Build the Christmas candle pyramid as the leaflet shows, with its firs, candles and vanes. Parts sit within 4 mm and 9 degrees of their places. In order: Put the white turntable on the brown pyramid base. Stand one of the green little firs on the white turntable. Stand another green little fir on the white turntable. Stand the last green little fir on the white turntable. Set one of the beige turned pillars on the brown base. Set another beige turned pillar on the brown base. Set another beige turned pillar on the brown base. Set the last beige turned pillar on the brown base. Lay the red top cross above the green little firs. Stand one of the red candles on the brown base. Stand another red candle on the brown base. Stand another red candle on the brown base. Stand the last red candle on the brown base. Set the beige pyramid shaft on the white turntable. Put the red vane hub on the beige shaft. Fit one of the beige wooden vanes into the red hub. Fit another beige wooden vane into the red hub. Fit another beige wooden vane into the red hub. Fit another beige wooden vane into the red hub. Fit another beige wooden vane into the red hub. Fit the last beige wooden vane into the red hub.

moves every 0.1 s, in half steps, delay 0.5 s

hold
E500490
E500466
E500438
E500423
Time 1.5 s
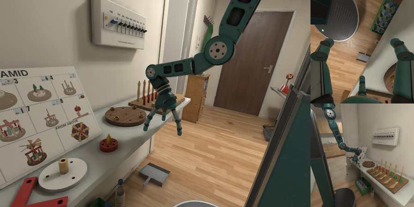C519 R516578405500600500419500559148t500416653i573542653m427542653e554493384

E500430
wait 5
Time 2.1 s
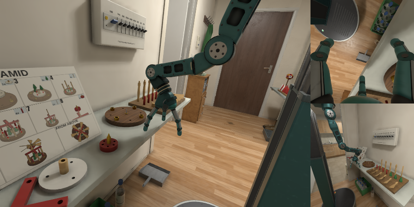C519 R516578405500600500419500559148t500416653i573542653m427542653e553493384

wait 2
R499488494503500512500t500504500i496498500m504498500
R498476486507498523500t500510500i492495500m508495500
R496468478508494531500t500512500i490494500m510494500
R491464473512490534500t500510500i491495500m509495500
R483464468514480533500t500507500i491495500m509495500
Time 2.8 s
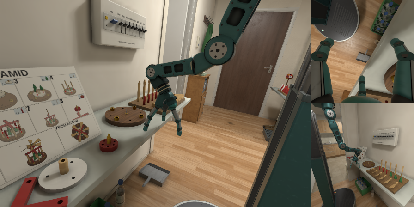C519 R516578405500600500419500559148t500416653i573542653m427542653e554493384

R472466465516468528500t500505500i491495500m509495500
R462472463518456520500t500505500i491495500m509495500
R455476462520446510500t500506500i491495500m509495500
R453480463520442504500t500507500i490494500m510494500
R452484465520440499500t500508500i490494500m510494500
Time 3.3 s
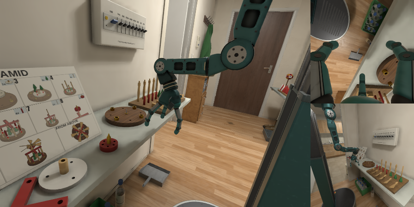C519 R514572402483598505419483556130t500427653i564537653m436537653e567496376

R453486467520440495500t500508500i490494500m510494500
R452486465519440493500t500508500i490494500m510494500
R450484466519440493500t500508500i490494500m510494500
R450484464519440493500t500508500i489494500m511494500
R449480463519442493500t500510500i495497500m505497500
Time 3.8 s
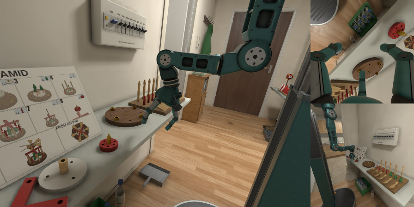C519 R504564391462592509409461514101t500437653i549528653m451528653e573496374

R448476461518442491500t500512500i495497500m505497500
R443470456517440490500t500512500
R442466453517440490500t500503499i494497498m506497498
R436458446516440488500t500511497i483490494m517490494
R434452441515442486500t500504500i499500500m501500500
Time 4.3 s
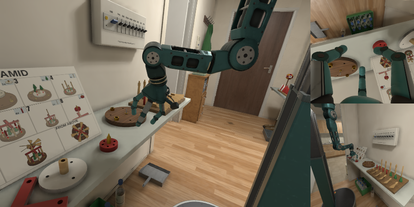C519 R491560382464593504415469457070t500450653i534520653m466520653e563495374

R429446436513444485500t500509498i493496498m507496498
R431444435510448484500t500499501i509505503m491505503
R432440433507454483500
R432438433507458483500i507504502m493504502
R435436434506460484500
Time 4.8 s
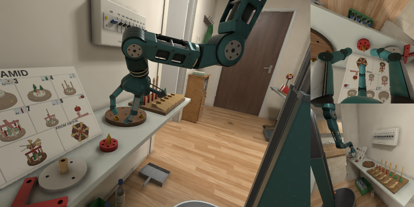C519 R476552370471596501448486416047t500463652i525514651m475514651e548493369

R435438434504460485500
R437440435502462486500
R440442440500464487500
R453454454499472489500
R468468466499480494500
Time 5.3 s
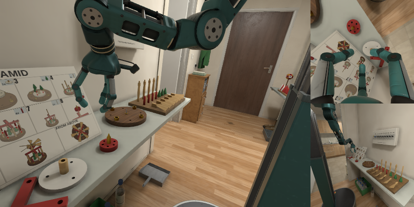C519 R458537353486599500490499401049t500467652i528516652m472516652e527482358

R485484483
hold
hold
R498500501500500500500
R498500501
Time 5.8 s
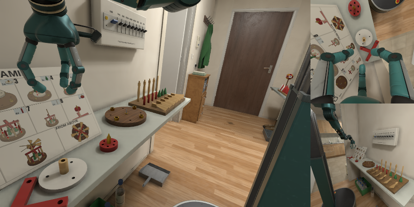C519 R443522337499600500522500403050t500467652i529517653m471517653e508462347

hold
hold
R502506499e503510501
R503516501e503520501
R501530502e500532500
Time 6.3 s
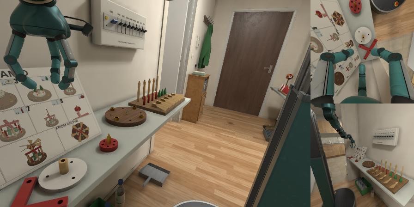C519 R441520335500600500527500404050t500467652i529517653m471517653e506458345

R498542501e500540500
R497552499e500546500
R499556498e500546500
R500554500e500546500
R500546500e500546500
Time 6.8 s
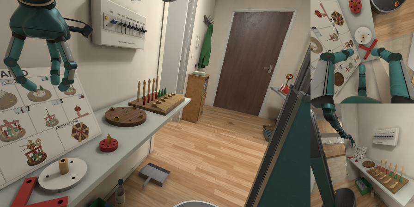C519 R441522335500600500527500404050t500467652i529517653m471517653e506460345

R500546500e500546500
R500546500e503548501
R500548500e503548501
R500548500e503548501
R500548500e500548500
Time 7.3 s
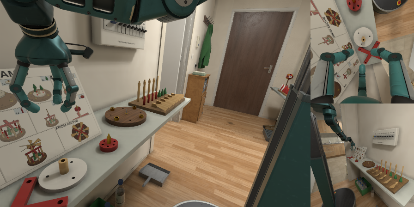C519 R441535335500600500527500404050t500467652i529517653m471517653e506472345

R500544500e501548502
R500544500e501548502
R501546502e501548502
R501542502e503548501
R500532500e503546501
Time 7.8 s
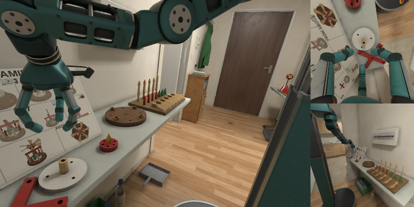C519 R441548335500600500527500404050t500467652i529517653m471517653e506484345

R500518500e500530500
R500508500
hold
hold
hold
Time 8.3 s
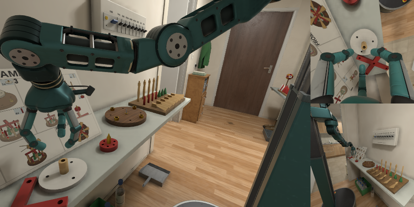C519 R441559335500600500527500404050t500467652i529517653m471517653e506496345

R510476502
R518456505
R520466506
R519492507
R512518506
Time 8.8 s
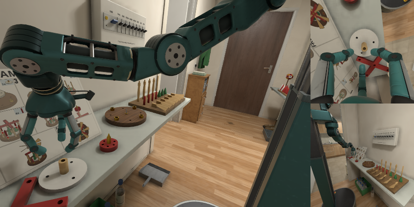C519 R441562335500600500527500404050t500467652i529517653m471517653e506500345

R504532503500500500500
R500528500
hold
hold
hold
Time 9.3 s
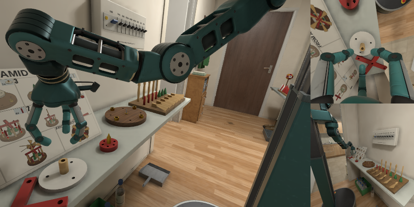C519 R445556336500600500527500404050t500467652i529517653m471517653e509505346

R499512498500490500500t500502500i497498500m503498500
R496524497500480500500t500508500i493496500m507496500
R496534495500472500500t500511500i489494500m511494500
R495536494500470500500t500511500i489494500m511494500
R495540494500474500500t500509501
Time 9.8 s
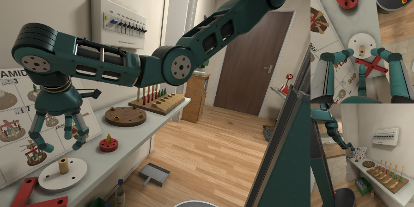C519 R445561336500600500527500404050t500467652i529517653m471517653e510506347

R496542495501480502500t500507497i490494495m510494495
R498540496t500501500i498499500m502499500
R499534498498496501500t500503499i497498499m503498499
R501524502t500505499i496498499m503498500
R501512502500500500500t500507498i493496497m507496497
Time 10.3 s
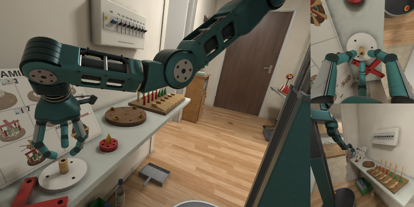C519 R444566336500600500541500409033t500475652i521512653m479512653e512508347

Rt500507497i492496496m509495496
Rt500507497i491495495m509495495
Rt500508497i491495495m510494495
Rt500509496i490494495m511494494
Rt500510495i489494494m512493493
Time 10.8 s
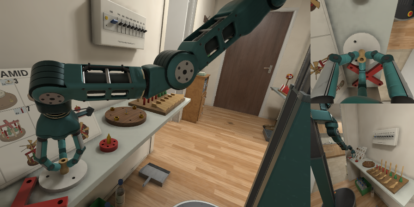C519 R444575335500600500552500414018t500482652i514508652m485509652e512508347

Rt500511495i488493493m513492492
hold
R501498502t500512494i486492492m515491491
R501484502t500513494i485492492m516491491
R498468501
R498458501
R501454502
R501442502m515491491
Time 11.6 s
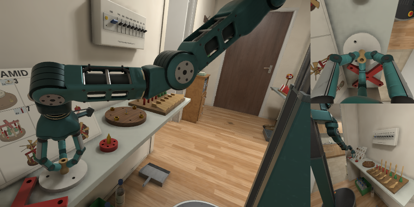C519 R444576335500600500552500414016t500483652i513508651m486508651e512509347

R501426506i485491491m516491491
R503408516500498500500t500515492i483490489m518490489
R507400528t500517491i481489487m520488487
R511404546500496500500t500518491i480489487
R515416564500494500500i480489487m521488486
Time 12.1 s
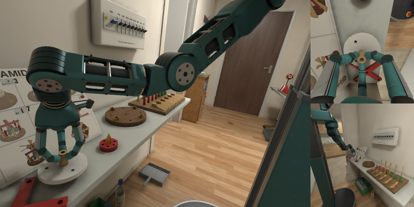C519 R444568335500600500552500414015t500483652i513508651m486508651e513510348

R521446585502492499500t500519490i480489487
R524472600502494499500
R527492607501494497500
R528498609
R529504610500496500500
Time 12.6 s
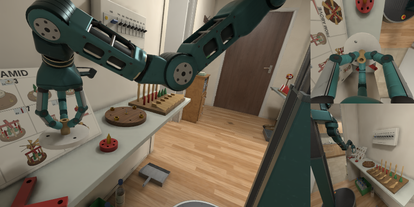C519 R445545341499600500553500415015t500483652i513507651m487508651e512510350

R529504610
R528506609500498500500
R528508609
R528510609502498499500
R526510610
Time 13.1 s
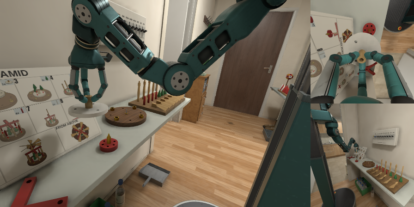C519 R451537366500600500558500418015t500483652i513507651m487508651e516517363

R525510608502498499500
R525510608500498500500
R523512609500498500500
R523518609500498500500
R523530604
